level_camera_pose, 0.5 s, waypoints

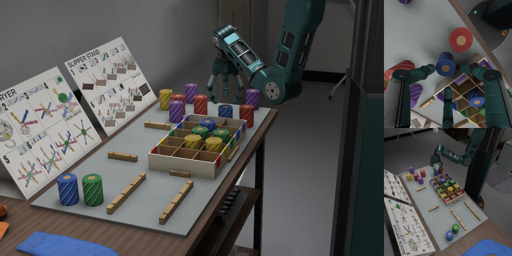R 101 609 1714, 0 100 0, -8 0 -100, 59, tips 0 -38 152, 33 19 152, -33 19 152. Base. Camera 729, -1 39 92, 100 2 0
R525652678500600500492500400059t500500500i500500500m500500500 B500500500

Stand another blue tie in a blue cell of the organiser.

R526653680500600500492500400059t500501500
